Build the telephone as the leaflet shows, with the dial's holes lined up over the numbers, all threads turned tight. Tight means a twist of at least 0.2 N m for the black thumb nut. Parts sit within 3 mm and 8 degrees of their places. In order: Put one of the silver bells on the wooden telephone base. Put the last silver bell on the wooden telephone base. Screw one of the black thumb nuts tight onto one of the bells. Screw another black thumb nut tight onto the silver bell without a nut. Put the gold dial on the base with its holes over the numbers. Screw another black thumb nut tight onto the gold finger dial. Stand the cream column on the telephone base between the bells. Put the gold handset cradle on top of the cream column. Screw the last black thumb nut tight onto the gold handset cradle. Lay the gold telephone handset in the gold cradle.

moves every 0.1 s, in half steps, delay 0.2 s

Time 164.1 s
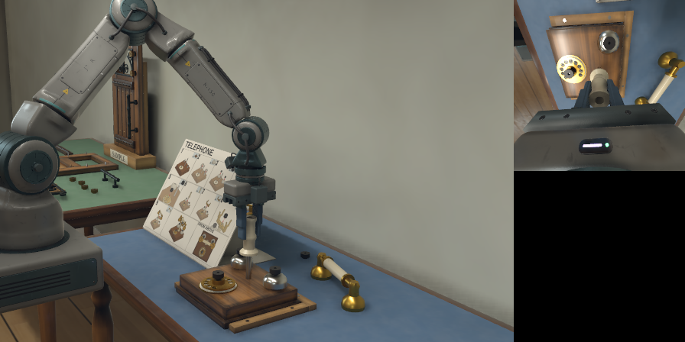C513 R495616582501600500581500559028e431497591

R500548500
R500536500
R500526500
R500512500
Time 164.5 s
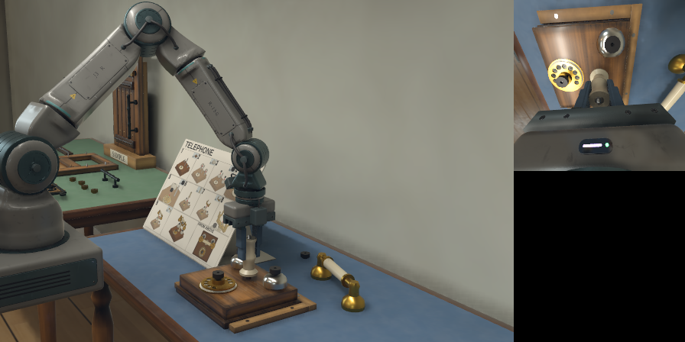C513 R495628582501600500581500559028e438503592

hold
hold
R500502500500500500518
hold
hold
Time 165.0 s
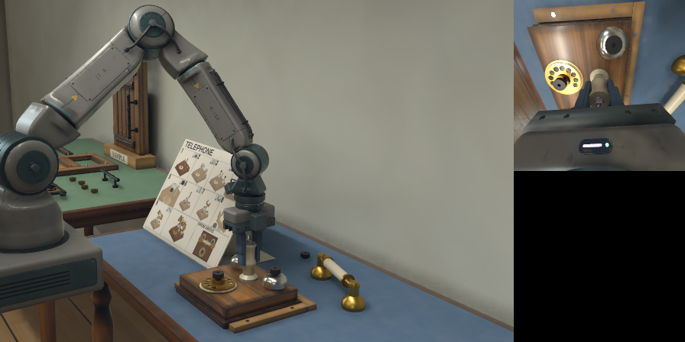C513 R495630582501600500581499559028e439504592

hold
hold
hold
R500488500
R500474500
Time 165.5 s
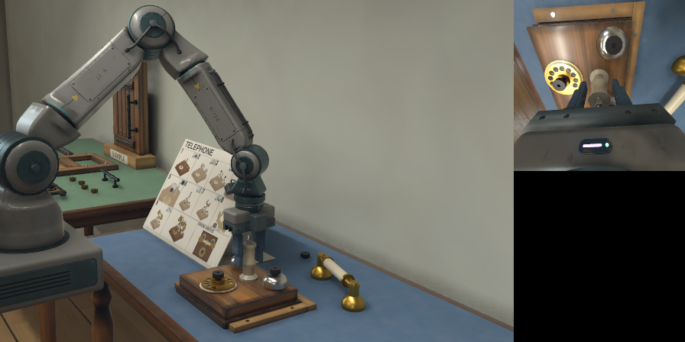C513 R495630582501600500581499559046e440504592

R500448500
R500426500
R500408500
R500398500
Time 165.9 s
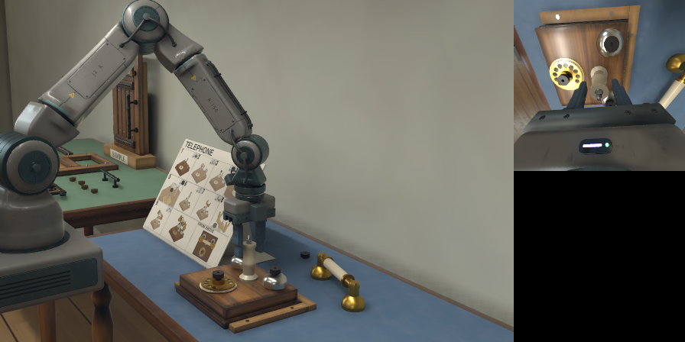C513 R495623582501600500581499559046e436501591

R500394500e444458485
R500394500e446462484
R499394502
R500396500
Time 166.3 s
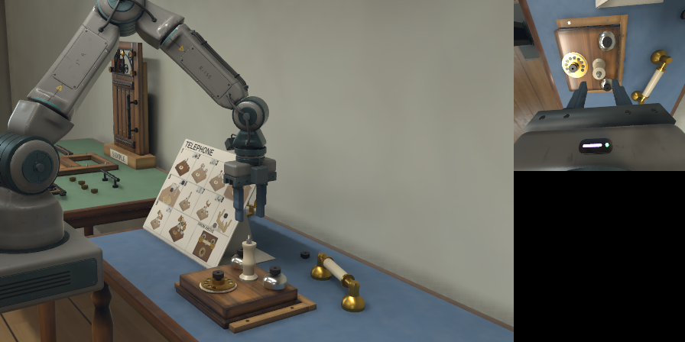C513 R495601581501600500581499559046e425492588

R500404500
R500416500
R500440500
R500464500
